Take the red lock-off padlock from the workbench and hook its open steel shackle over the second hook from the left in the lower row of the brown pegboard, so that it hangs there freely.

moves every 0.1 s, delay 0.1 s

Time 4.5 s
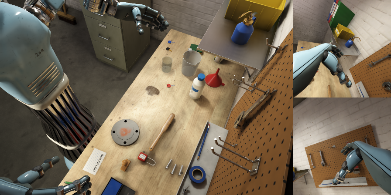C558 R452623277563544564578459452108t516523626i525655627m507655627r489656622l472656603e336665282 L505630415553535422427472438108t516477626i525345627m507345627r489344622l472344603e434598496

hold
Ri499500500m500498500
Ri497500500m499478502r500488503l500497502
Ri494500500m498444492r499453501l502470515
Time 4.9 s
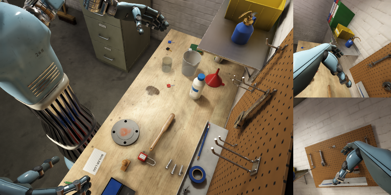C558 R452623277563544564578459452108t516523626i524655627m506653627r489655623l472656603e336665282 L505630415553535422427472438108t516477626i525345627m507345627r489344622l472344603e434598496

Ri493500500m500429471r500422477l507429508
Ri495500500m502444455r502428450l509415471
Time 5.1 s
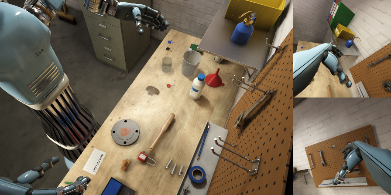C558 R452623277563544564578459452094t516523626i520655627m505611624r488620625l473634615e336665282 L505630415553535422427472438108t516477626i525345627m507345627r489344622l472344603e434598496

Rr502461454l504445448
Rr501490479l501481460
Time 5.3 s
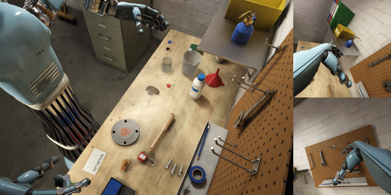C558 R451623277563544564578459452076t516522627i517655627m507573591r489568587l479567595e336665282 L505630415553535422427472438108t516477626i525345627m507345627r489344622l472344603e434598496

Rt500499500m500498495r501499497l500499482
Rt500499499m500499498r500499497l501499493
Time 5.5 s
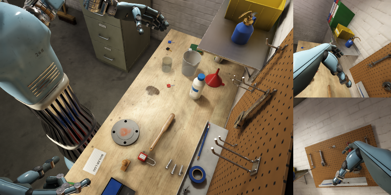C558 R451623277563544564578459452073t516523627i516655627m507570583r490564576l479561569e336665282 L505630415553535422427472438108t516477626i525345627m507345627r489344622l472344603e434598496

R500501500501500500500t500505499i500495500r500499497l501500496
R501504501504501501500t500506500r500499497l501500498
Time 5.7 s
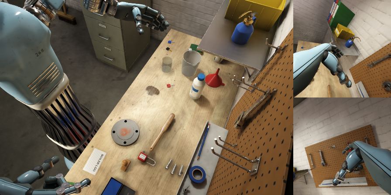C558 R452623277563544564578459452073t516522626i516655627m507569582r490563575l479561564e336665282 L505630415553535422427472438108t516477626i525345627m507345627r489344622l472344603e434598496

R503509502509502503500t500504500i500495500r500500498
R505514504513503505500t500504501i500494502m500500499r500500497l501500498
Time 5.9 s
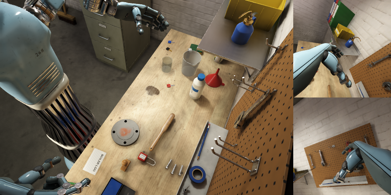C558 R452624278563542565577463449066t516527626i517651627m507569581r490563573l479561563e336665283 L505630414553535422427472438108t516477626i525345627m507345627r489344622l472344603e434598496

R507520505518504507500t500503500i500498500m500499500r500500499l501500500
R509525506523505508500t500504501i500494502m500500499r500500498l501500499
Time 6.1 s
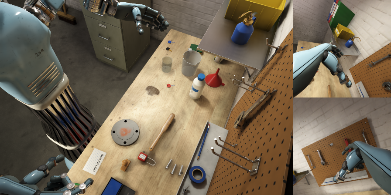C558 R453628279563537568578472443062t516530627i517647628m507569581r490563572l479561562e335665283 L505630414553535422427472438108t516477626i525345627m507345627r489344622l472344603e434598496

R509528507526506509500t500500501i500499499m500500501r500501500l501500501
R509528508526506509500t500501502i500501499
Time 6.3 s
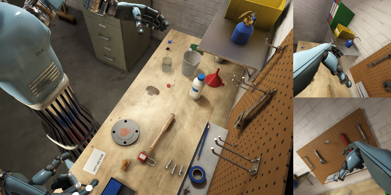C558 R455633280564528572576488437059t516531627i517645629m507569581r491563572l480561562e335667284 L505630415553535422427472438108t516477626i525345627m507345627r489344622l472344603e435598496

R509528509526507509500t500505502i500496501m500500499r500500498l500500499e512517510
R510528509526507509500t500501500i500499499m500501500r500500499l500499500
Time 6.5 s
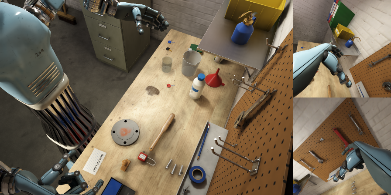C558 R457639282566518573574506433060t516531628i517646628m507569582r491563572l480561562e336669285 L505630414553535422427472438108t516477626i525345627m507345627r489344622l472344603e435598496

R509527510526508510500t500504499i500499500m501500500l500500501
R509528510526508510500t500505500i500493501m500499498r500500498l501500499
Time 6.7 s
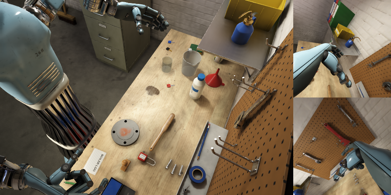C558 R460645284569508572569525432057t516533629i517643628m507569581r491563571l479561562e339674288 L505630415553535422427472438108t516477626i525345627m507345627r489344622l472344603e435598496

R509527511526508509500t500504499i500498500m500499500r499500500l501500500
R509527511526509510500t500504500i500493501m500500499r500500499l501500499
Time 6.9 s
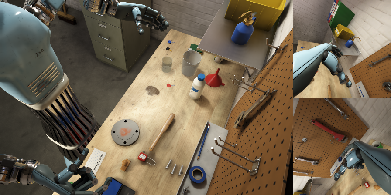C558 R462650286573499568562543434051t516536628i517639629m507569580r491563571l479561562e342677290 L505630415553535422427472438108t516477626i525345627m507345627r489344622l472344603e435598496

R508527512526509510500t500500499i500501499m500501501r500500501l501500501
R508526512526509510500t500500499
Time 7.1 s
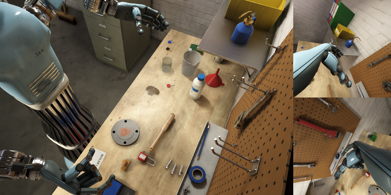C558 R464656288578491562554560441049t516538628i517637629m507569580r491563571l479561562e346680293 L505630415553535422427472438108t516477626i525345627m507345627r489344622l472344603e435598496

R508526513525510510500t500500499i500501499m500500501
R509526513525510510500t500502500e521513515
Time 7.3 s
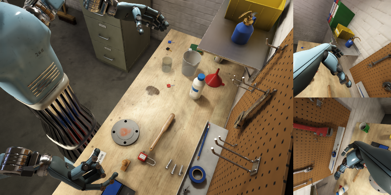C558 R466661291583486554545574450051t516537627i517639628m507569581r491563572l480561562e349683295 L505630415553535422427472438108t516477626i525345627m507345627r489344622l472344603e435598496

R509525514525510510500t500503500i500496500e522512515
R508525514524511511500t500509501i500487501m500499497r500500497l500500498e521510514
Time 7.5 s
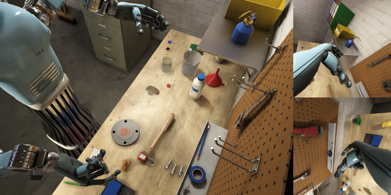C558 R468667293588482544536586463049t516538627i517638628m507569581r491563572l480561562e354686298 L505630414553535422427472438108t516477626i525345627m507345627r489344622l472344603e435598496

R508524514524511511500t500501500i500499500m500500501r499500500l501500500
R509524515524511510500t500504501i500498500m500499496r500500497l501500497
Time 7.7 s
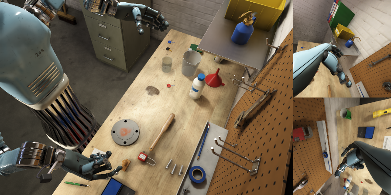C558 R470673296593483533526594477041t517542628i517631628m507569580r491563570l479561561e358688302 L505630415553535422427472438108t516477626i525345627m507345627r489344622l472344603e435598496

R509524515524512511500t499502500i499503499m500500501r500500501l501500502
R508523515524512511500
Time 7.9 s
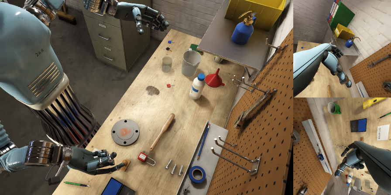C558 R472678298596485522517598493042t517543628i517633628m507569579r491563570l480561560e363690305 L505630415553535422427472438108t516477626i525345627m507345627r489344622l472344603e435598496

R508523515524512511500t500499500i500499500l500500502
R509522515523512511500t500501500i500496500m500499498r500500498l500500498
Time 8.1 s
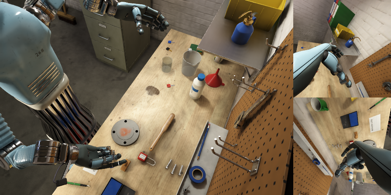C558 R474683301599490510509599510041t516544628i516633628m507570581r491563571l480561563e367691308 L505630415553535422427472438108t516477626i525345627m507345627r489344622l472344603e435598496

R509521515523512512500t500501500i500499500m500499500r499500500l501500500e523503518
R509521515523513512500t500503500i500499500m500499498r500500498l501500499
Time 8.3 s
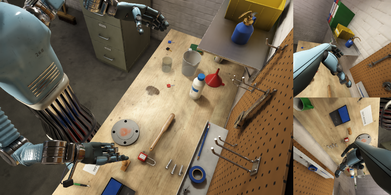C558 R476689304600497500503596527040t516544628i516631628m507569580r491563570l479561561e371692312 L505630415553535422427472438108t516477626i525345627m507345627r489344622l472344603e435598496

R509521515523513512500t499504500i500498500m500500501r500501501l501500501e517499511
R509521515523513512500t499504500e512496502
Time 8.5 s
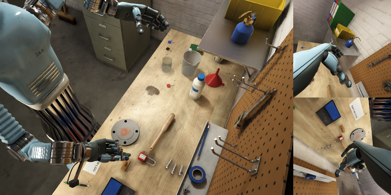C558 R479694307599507490498590543039t517545628i516631628m507569580r491563570l479561561e376693316 L505630415553535422427472438108t516477626i525345627m507345627r489344622l472344603e435598496

R509520515522513512500t499504500i500497500e510496499
R509520514522514512500t500501500m500499500e509495497
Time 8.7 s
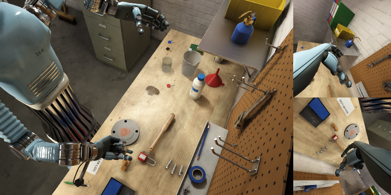C558 R481699310597518483495581559036t516547628i516629628m507570581r491563571l479561562e379692317 L505630415553535422427472438108t516477626i525345627m507345627r489344622l472344603e435598496

R510519515522514513500t500502500i500497500m500498497r500500497l501500498e508494496
R509520515522513513500t500501500i500499500m500499500r499500500l501500500e509495498
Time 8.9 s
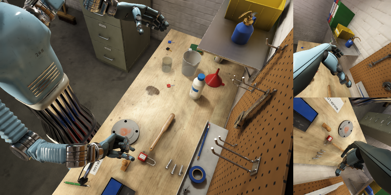C558 R483704313592531477495569572034t516548628i516628628m507570581r491563571l479561562e381691317 L505630415553535422427472438108t516477626i525345627m507345627r489344622l472344603e434598496

R509520514522514512500t500502500i500498500m500499498r499500498l500500499e509496499
R509519514522514513500t499500500i500499500m500499501r500500501l500500501e509495499
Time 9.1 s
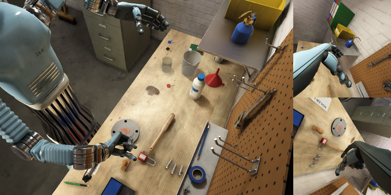C558 R485709316586544474497556583033t516548628i516627628m507570581r491563571l480561562e383690316 L505630415553535422427472438108t516477626i525345627m507345627r489344622l472344603e435598496

R509519513521514513500t499502500i500497500m500499498r500500498l501500499e509494497
R510519513521514513500t500501500i500499500m500499501r500500501l501500501e509495500
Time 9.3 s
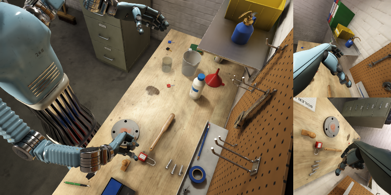C558 R486714319578557473502541591033t516548628i516626628m507569581r491563571l479561562e385689316 L505630415553535422427472438108t516477626i525345627m507345627r489344622l472344603e435598496

R510519513521515512500t500502500i500498500m501499498r500500498l501500499e509495500
R510518514520515512500t500503500i500502500m500499501r500500501l501500501e508495499
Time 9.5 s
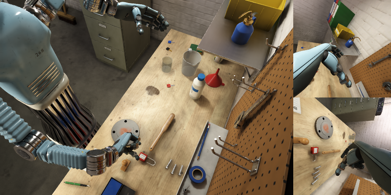C558 R488719322569568475509527596031t516549628i516624628m507569581r491563571l479561562e387688316 L505630415553535422427472438108t516477626i525345627m507345627r489344622l472344603e435598496

R508518512518514512500l501500501e507495498
R507515509516512510500e506495497
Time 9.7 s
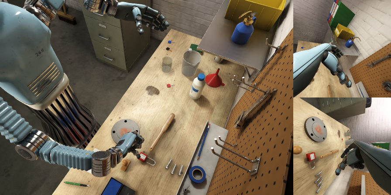C558 R490724325559578478518514597031t517550628i516625628m507569581r491563571l479561562e389686316 L505630415553535422427472438108t516477626i525345627m507345627r489344622l472344603e435598496

R505511506512509507500e505496498
R503507504507505504500e504498500
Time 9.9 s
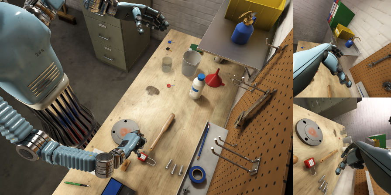C558 R491727327551584483526504597030t517551628i516626628m506569581r491563571l480561562e391685315 L505630415553535422427472438108t516477626i525345627m507345627r489344622l472344603e435598496

R501504503504503502500
hold
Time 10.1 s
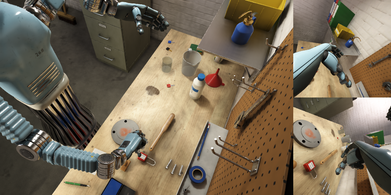C558 R492728328548586485528501596030t517551628i516626628m506569581r491563571l480561562e392685315 L505630415553535422427472438108t516477626i525345627m507345627r489344622l472344603e435598496

R500500500
hold
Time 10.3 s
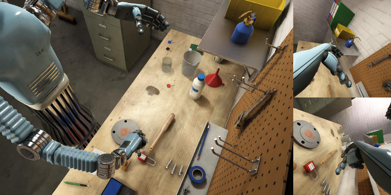C558 R492729328548586485529500596030t517551628i516626628m506569581r491563571l480561562e392685315 L505630415553535422427472438108t516477626i525345627m507345627r489344622l472344603e435598496

hold
R500501500 L499501500
R500506500e498504492 L499506500e500508500
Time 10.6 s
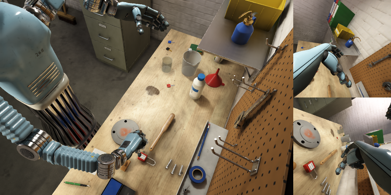C558 R492729328548586485529500596030t517551628i516626628m506569581r491563571l480561562e392685315 L505630415553535422427472438108t516477626i525345627m507345627r489344622l472344603e435598496

R499514500e497509486 L500514500e500516500
R499521499e497514487 L500521500e500519500
